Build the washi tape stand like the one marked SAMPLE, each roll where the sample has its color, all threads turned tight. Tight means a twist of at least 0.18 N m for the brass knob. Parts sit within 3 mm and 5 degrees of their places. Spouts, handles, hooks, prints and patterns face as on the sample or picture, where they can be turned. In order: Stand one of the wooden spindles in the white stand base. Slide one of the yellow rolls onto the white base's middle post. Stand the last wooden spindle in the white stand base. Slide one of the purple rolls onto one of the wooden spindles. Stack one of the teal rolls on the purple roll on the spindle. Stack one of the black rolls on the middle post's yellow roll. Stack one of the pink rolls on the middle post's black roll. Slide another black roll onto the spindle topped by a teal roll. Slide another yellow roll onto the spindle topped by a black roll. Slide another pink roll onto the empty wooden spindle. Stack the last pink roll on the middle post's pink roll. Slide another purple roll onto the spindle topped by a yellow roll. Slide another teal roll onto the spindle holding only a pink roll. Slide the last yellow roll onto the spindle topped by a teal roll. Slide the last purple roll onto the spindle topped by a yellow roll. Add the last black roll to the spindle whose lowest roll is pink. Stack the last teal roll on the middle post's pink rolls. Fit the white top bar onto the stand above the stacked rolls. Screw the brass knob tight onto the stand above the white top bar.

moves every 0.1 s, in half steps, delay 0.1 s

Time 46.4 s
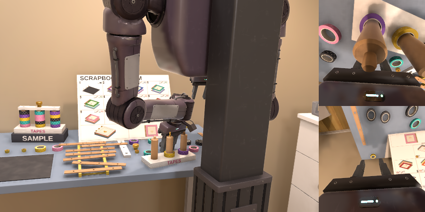C514 R548573593489591541403500475042e585558494 L512620547483597519426500433041e479557463

hold
hold
L501500498500500500496
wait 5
L499484498
L499464498
L501436498
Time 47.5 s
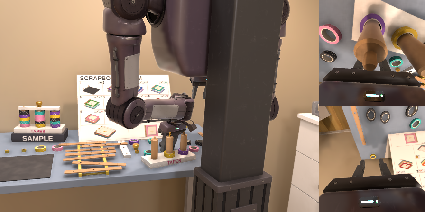C514 R548573593489591541403500475042e585558494 L513618547483597519426500433040e479557463

L504414493
L516404482
L530408469
L545422452
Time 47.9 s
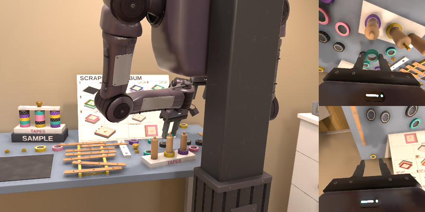C514 R548573593489591541403500475042e585558494 L514601545483597520426500433040e468553472

R501498496 L556440443
L550468448
L539492459e509492521
L521504477e510498509
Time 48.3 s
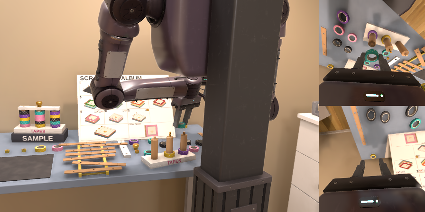C514 R548573593489591541403500475042e585558493 L525589535483597519426500433040e463547483

L507508491
L501506496
hold
hold
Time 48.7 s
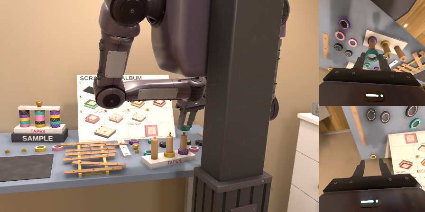C514 R548573593489591541403500475042e585558493 L528590532483597519426500433040e464547484

hold
hold
L501512498
L500526500
L500536500
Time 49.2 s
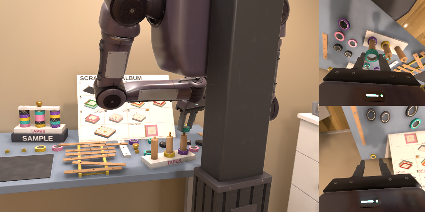C514 R548573593489591541403500475042e585558493 L528592532483597519426500433040e464548483

L499542498
L499548496
L499550498
L499546498
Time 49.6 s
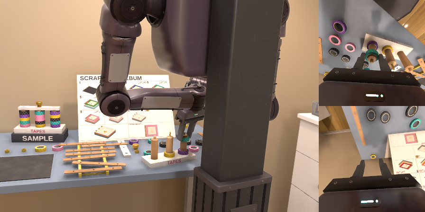C514 R548573593489591541403500475042e585558493 L528602532483597519426500433040e468551477

L499540498
L501528498
L501516498502500501510
hold
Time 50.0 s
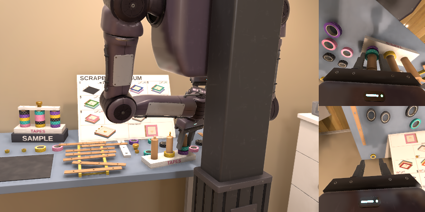C514 R548573593489591541403500475042e585558493 L528610533483597519426500433040e472554470

hold
hold
hold
hold
L498486499
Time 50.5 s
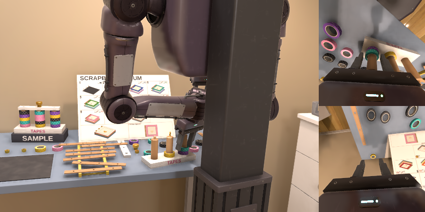C514 R548573593489591541403500475042e585558493 L528611533482596520426500433050e473555470

L494474507
L479472529500500500503
L466478553500500500504
L457492569
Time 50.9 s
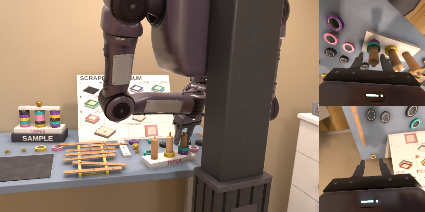C514 R548573593489591541403500475042e585558493 L525606538482596520426500433050e471554472

L453506576501500498503
L451514576
L453516570500500500500
L463514556
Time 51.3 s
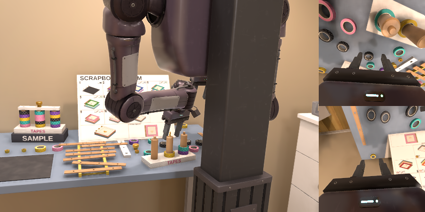C514 R548573593489591541403500475042e585558493 L515608554483597519426500433057e477554472

L474508540
L485504523
L493500510
hold
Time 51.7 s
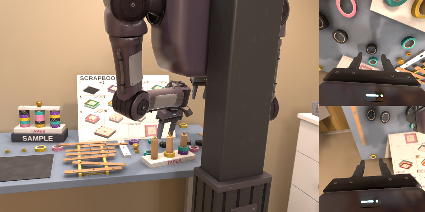C514 R548573593489591541403500475042e585558493 L510610563483597519426500433057e482553474

L498498499
hold
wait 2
Le494500498
hold
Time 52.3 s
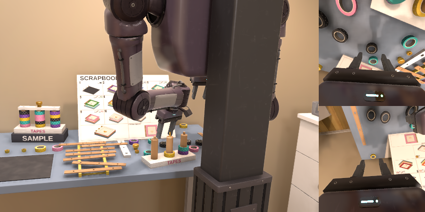C514 R548573593489591541403500475042e585558493 L510610563483597519426500433057e482553474

Le490500499
L498504499
L498516499
L501528498
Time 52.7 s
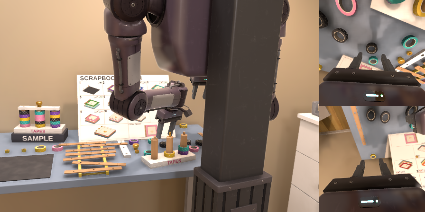C514 R548573593489591541403500475042e585558493 L509610563483597519426500433057e480553474

L500536500
L500536500e507500498
L499526498e498500499
L497512497
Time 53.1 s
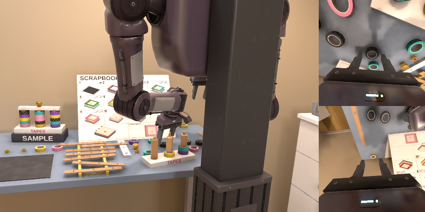C514 R548573593489591541403500475042e585558493 L510618563483597519426500433057e482554473

hold
hold
L501498498500500500481
hold
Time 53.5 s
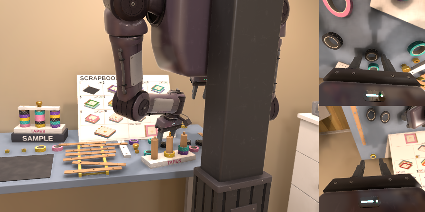C514 R548573593489591541403500475042e585558493 L510620563483597519426500433057e482554473

hold
hold
hold
hold
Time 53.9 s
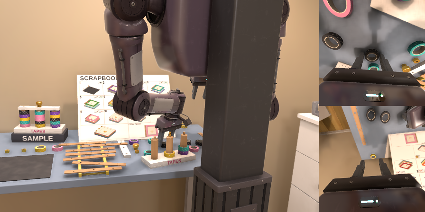C514 R548573593489591541403500475042e585558493 L510620563483597519426500433041e482554473

L499500498500500500496
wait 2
L499484496
L500466494
L501442482500504500500
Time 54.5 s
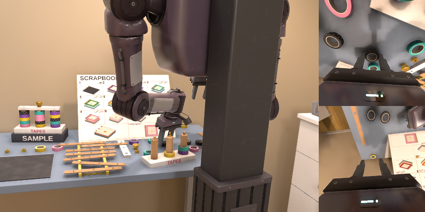C514 R548573593489591541403500475042e585558493 L510617563483597519426500433040e482554473

L502422463500506500500
L504420441500506500500
L507430423500508500500
L508438413499510502500
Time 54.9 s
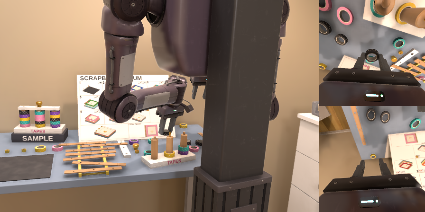C514 R548573593489591541403500475042e585558493 L511602554484597520423501436040e472554470

L507442409499512502500
L507446409498512499500
L509452411498510499500
L506472427500508500500
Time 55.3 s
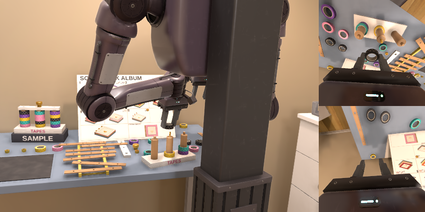C514 R548573593489591541403500475042e585558493 L513589534486597522418500443040e457552466

L505492445500506500500
L503504468
L501508488499502502500
hold
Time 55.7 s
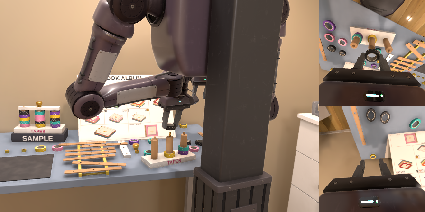C514 R548573593489591541403500475042e585558493 L513588525486596522416500446040e450550463

L501502498
L501500498
hold
hold
hold
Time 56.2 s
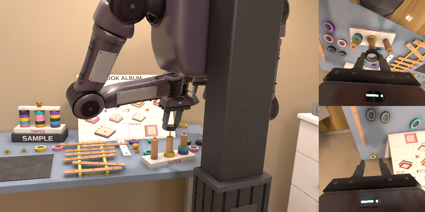C514 R548573593489591541403500475042e585558493 L514588525486596522415500447040e450550463

L500510500
L500524500
L501530498501500498500
L501532498
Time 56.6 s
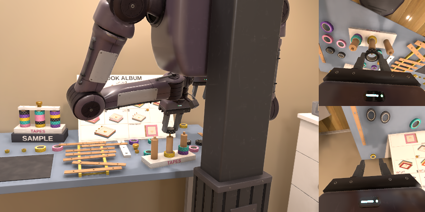C514 R548573593489591541403500475042e585558493 L514592525486596522415500447040e451551462

L501538498
L501544498
L501546498
L501544498
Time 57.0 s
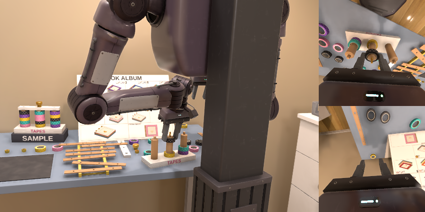C514 R548573593489591541403500475042e585558493 L514601525486597522415500447040e453552458

L499540498
L499536498
L501524498
L501512498500500500511
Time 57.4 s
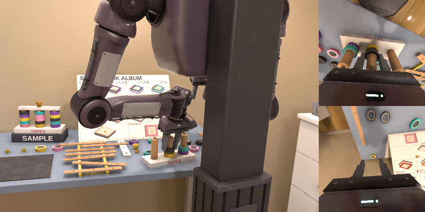C514 R548573593489591541403500475042e585558493 L514610525486597522415500447040e456554454

hold
hold
hold
hold
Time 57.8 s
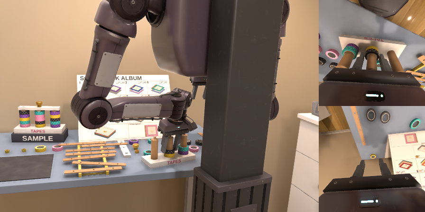C514 R548573593489591541403500475042e585558493 L514611525486597522415500447050e457554453

hold
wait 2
L501486498
L501470498
L499444498
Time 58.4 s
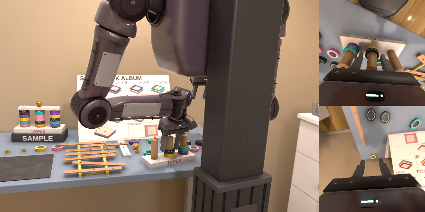C514 R548573593489591541403500475042e585558493 L514609525487597522415500447051e456554454

L498422499
L504412501500504500500
L512414508501510502500
L524442524505522504500
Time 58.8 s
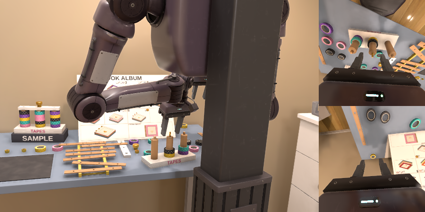C514 R548573593489591541403500475042e585558493 L514592526487596523414501449051e452552460

L538478540507536504500
L550512552508546502500
L556536558510552503500
L560548559512556501500
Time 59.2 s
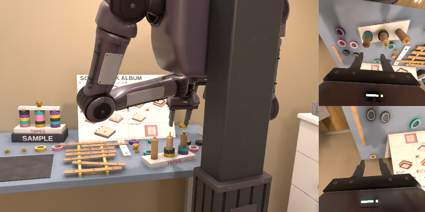C514 R548573593489591541403500475042e585558493 L524589536492595531403500476051e457553465

L558550558513556499500
L555554555513552499500
L550556552511546499500
L536550535507534498500
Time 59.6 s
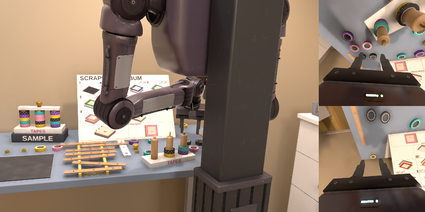C514 R548573593489591541403500475042e585558493 L536601549506592539401499517051e471556461

L522542519505522497500
L509528507
L501512502502502499500
L501504498
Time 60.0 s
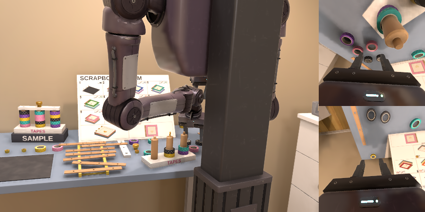C514 R548573593489591541403500475042e585558493 L541609553513591540405500530051e477557460

L499502498
hold
hold
hold
L501512498500502500500
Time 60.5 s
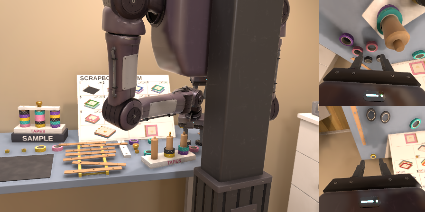C514 R548573593489591541403500475042e585558493 L541609553513591541405500530051e477557460

L502526501
L502536501
L500540500
L499530498500500500500
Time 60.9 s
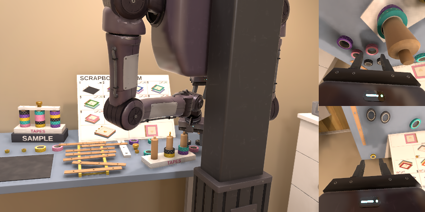C514 R548573593489591541403500475042e585558493 L541615554513591540405500531051e478557461

L499516498
hold
L499500498
L501498498500500500487
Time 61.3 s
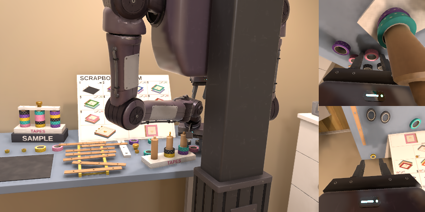C514 R548573593489591541403500475042e585558493 L541619554513591540405500531051e479557461

hold
hold
hold
hold
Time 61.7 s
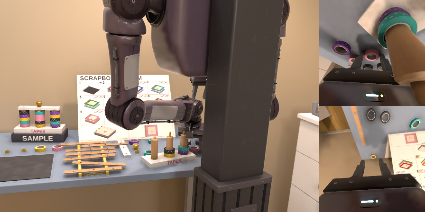C514 R548573593489591541403500475042e585558493 L541619554513591540405500531043e479557461

L499500498500500500497
hold
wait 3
L499486498
L499468498
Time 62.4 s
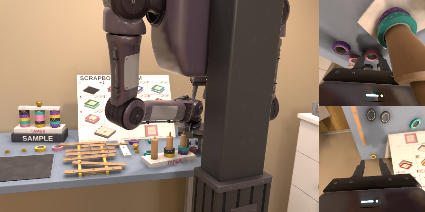C514 R548573593489591541403500475042e585558493 L541619554513591540405500531040e479557461

L499442498
L499420498
L492410491
L483408481500502500500
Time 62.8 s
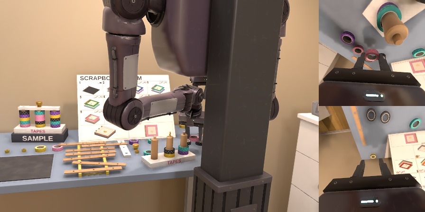C514 R548573593489591541403500475042e585558493 L541605553513591540405500531040e478557461

L467422463500506500500
L453440447500510500500
L440460433500512500500
L435478428500512500500
